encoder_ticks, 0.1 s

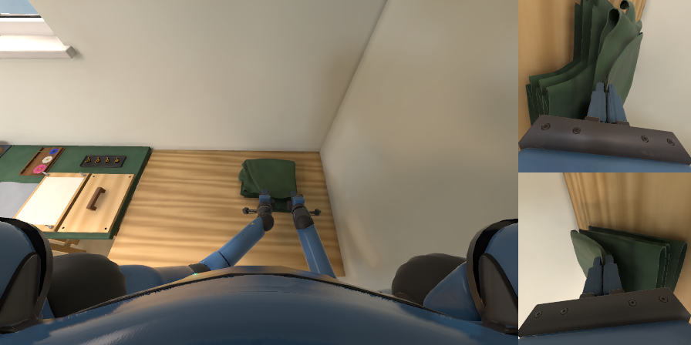R joints -8 -14 89 -19 -19 -69, 509 -176 905, 84 2 -54, -54 -2 -84, 6. L joints -44 2 73 -58 -43 -14, 516 -26 907, 84 -1 -54, 54 -1 84, 6. Torso joints 842. Base. Head 0 57. Camera 100 0 1755, 54 0 -84, 0 -100 0
1954,1886,3060,1836,1837,1266,6,1549,2066,2884,1390,1561,1890,6,842,0,0,2048,2049,2701

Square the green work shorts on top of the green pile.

1946,1865,3041,1716,1893,1390,3,1529,2045,2870,1315,1583,1965,4,842,0,0,2048,2050,2700
